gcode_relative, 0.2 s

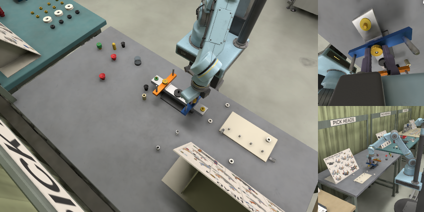R 508 224 89, -1 0 -100, 97 -23 -1, 24. Base. Camera 950 380 775, -40 -31 -86, -63 77 1

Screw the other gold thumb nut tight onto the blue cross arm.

G91 G1 X2.6 Y4.4 Z-0.1 A0.1 B-0.1 C-23.6 S0.0
